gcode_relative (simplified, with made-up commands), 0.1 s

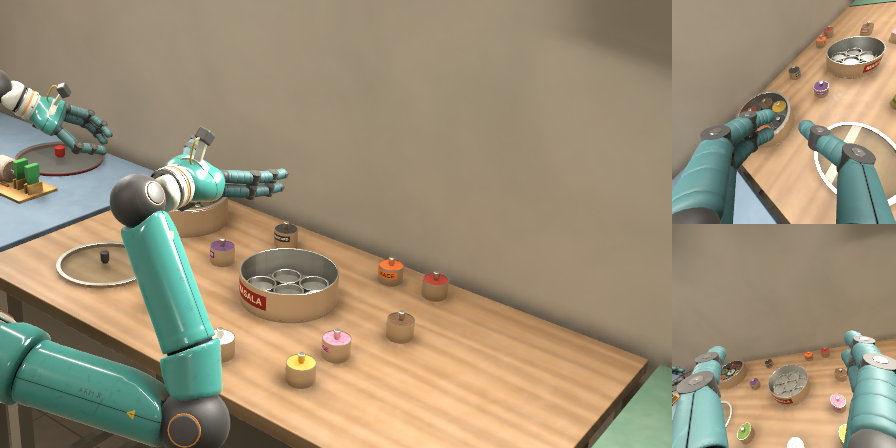R 495 -244 402, 92 40 -7, 37 -90 -22, 126, tips 0 -75 146, 12 74 147, -12 74 147. L 547 354 229, 78 -37 -51, -56 -76 -31, 27, tips 0 25 146, 12 -19 147, -12 -19 147. Base. Camera -240 -1380 935, 58 70 -42, 79 -61 6

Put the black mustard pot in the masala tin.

T2 G91 G1 X5.5 Y20.2 Z-8.0 A2.1 B1.1 C1.2 S12.9
T2 M100 (thumb) 0.0 -10.9 -3.1
T2 M100 (index) 0.0 6.5 -2.0
T2 M100 (middle) 0.0 6.5 -2.0
